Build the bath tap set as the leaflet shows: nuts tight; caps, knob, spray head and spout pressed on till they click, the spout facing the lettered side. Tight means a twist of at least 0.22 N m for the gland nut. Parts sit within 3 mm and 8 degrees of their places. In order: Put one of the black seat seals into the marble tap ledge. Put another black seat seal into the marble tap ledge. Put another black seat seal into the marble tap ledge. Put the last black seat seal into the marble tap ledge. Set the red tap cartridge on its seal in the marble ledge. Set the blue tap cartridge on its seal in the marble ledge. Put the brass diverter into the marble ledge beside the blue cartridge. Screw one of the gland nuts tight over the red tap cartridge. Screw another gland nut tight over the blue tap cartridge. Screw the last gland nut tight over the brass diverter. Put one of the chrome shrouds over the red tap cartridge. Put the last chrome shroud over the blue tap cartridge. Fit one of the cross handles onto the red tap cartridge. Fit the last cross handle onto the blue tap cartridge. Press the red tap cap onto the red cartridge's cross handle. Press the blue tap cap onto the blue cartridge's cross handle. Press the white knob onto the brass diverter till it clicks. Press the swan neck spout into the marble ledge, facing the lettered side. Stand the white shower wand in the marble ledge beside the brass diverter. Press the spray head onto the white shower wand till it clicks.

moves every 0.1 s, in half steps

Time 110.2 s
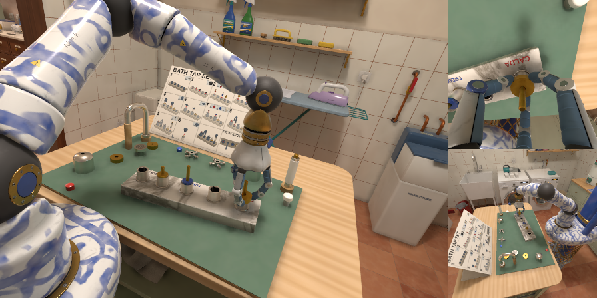C526 R523591376500600499546499411034t500476646i524507645m483518645e447498380

Rt500508497i488497496m509491496
Rt500499500i501500500m500501500
Rt500499500i501501500m499500500
Rt500499500i501502500m498500500
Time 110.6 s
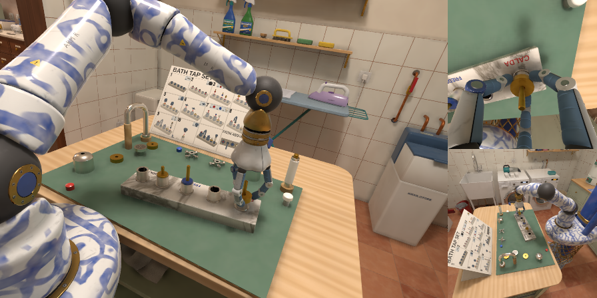C526 R524591376500600499545499411039t500472646i527506645m482520646e447498380

Rt500499500i501502500m497500500
Rt500498499i502503500m496501500
Rt500498499m497501500
Ri501501500
Ri500501500m498500500
Rt500499501i499504501m496498501
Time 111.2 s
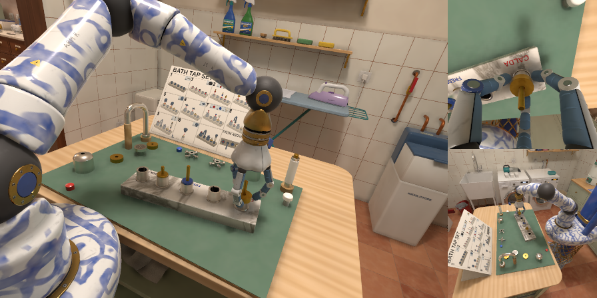C526 R524591376500600499545499411044t500470646i529509645m478520646e447498380

Ri499505501m496497501
Ri499505501m496497501
hold
Ri500502500m498499500
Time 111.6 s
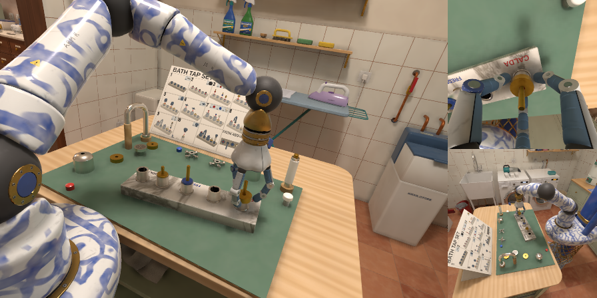C526 R524591376500600499545498411046t500469647i527514646m474517647e447498380

R500496500m499499500
R500476500
R499450502t500499500i501501500m499500500
R490420505500492500500e475470481
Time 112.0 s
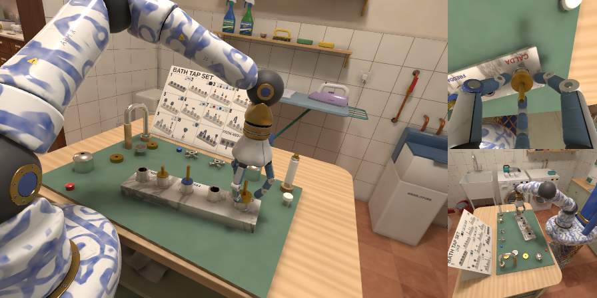C526 R524586376501600499545499411047t500469647i527515646m473516647e446496379

R474408515500476500500t500497500i502502500m498501500
R440432535500448500500
R409470554499422502500
R396500561497406501500i501500500e426464461
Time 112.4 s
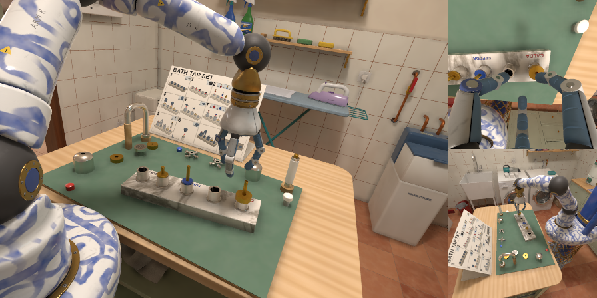C526 R512572382501600499572498431052t500466647i529517646m471517647e434486372

R399510557497400501500e437468460
R408512550499398502500e455470458
R413512547499398502500
R419512547499400502500
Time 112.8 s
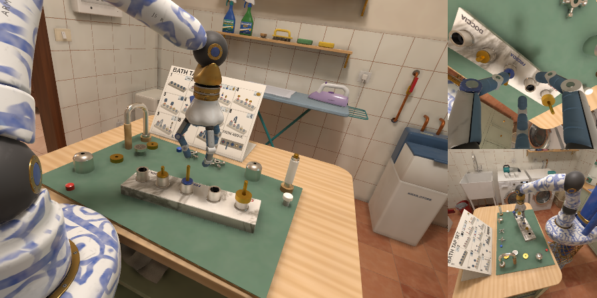C526 R493574393502600499600498497052t500466647i529517646m471517647e423480363

R422510546499400502500
R422510544499400502500e491480470
R422510544499400502500e493486477
R423510542499400502500e495490482
